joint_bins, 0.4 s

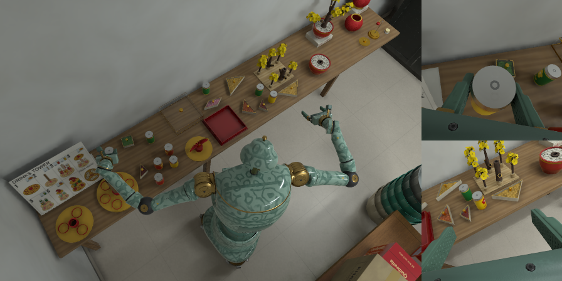R joints -28 71 54 123 -121 63 -7, 485 -460 316, 83 14 -54, 16 -99 0, 110. L joints -25 65 61 73 -109 78 -62, 388 742 234, 75 3 -66, 4 -100 1, 52. Torso joints 286. Base. Camera -382 319 1942, 41 -9 -91, -13 -99 4

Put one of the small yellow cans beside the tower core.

128 128 128 128 128 128 128 255 109 125 172 94 114 141 110 103 128 128 128 128
